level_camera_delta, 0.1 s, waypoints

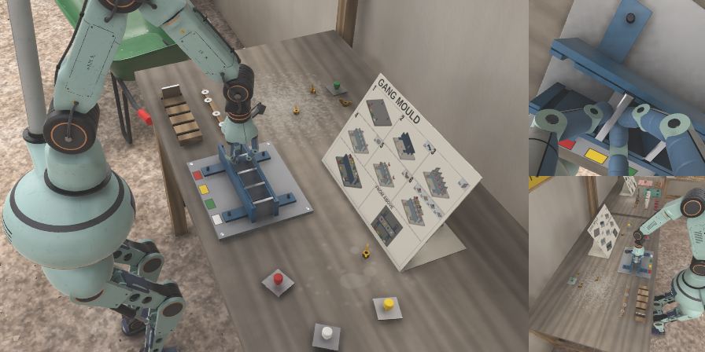R -67 1007 1092, -2 100 5, 38 6 -92, 4, tips 0 -13 145, 5 6 143, -6 6 143. Base. Camera 1076, 0 70 71, 100 0 0

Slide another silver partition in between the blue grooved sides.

R500502501499500500496t500513493i489491492m511492493 B500500500
